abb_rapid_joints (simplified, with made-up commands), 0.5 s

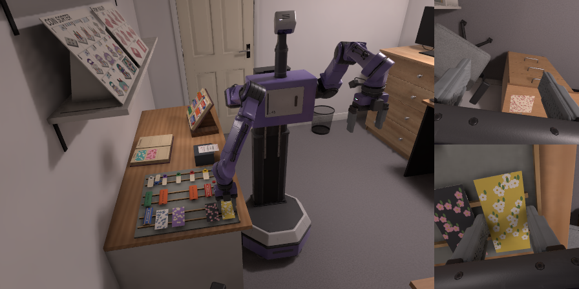R joints 117 -10 -29 95 64 -46 -39, 501 -366 27, 0 0 -100, -2 100 0, 53. L joints 144 -4 15 54 30 -109 49, 588 139 410, 0 0 -100, 0 100 0, 94. Torso joints 739. Base. Camera 1396 -439 884, -86 5 -51, 11 99 -8
T_ROB_R: MoveAbsJ [117.3,-10.3,-28.7,94.5,63.9,-45.8,-39.1], v10, fine, tool0;
T_ROB_R: g_MoveTo 53.4;
T_ROB_L: MoveAbsJ [143.9,-4.0,14.7,54.1,29.8,-109.3,49.4], v10, fine, tool0;
T_ROB_L: g_MoveTo 94.0;
Set_torso [738.5];
Set_base [0.0,0.0,0.0];

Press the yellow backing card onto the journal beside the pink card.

T_ROB_R: MoveAbsJ [126.9,-9.9,-31.4,105.7,64.0,-46.7,-46.1], v150, fine, tool0;
T_ROB_R: g_MoveTo 50.5;
T_ROB_L: MoveAbsJ [143.9,-4.1,14.7,54.1,29.8,-109.4,49.5], v10, fine, tool0;
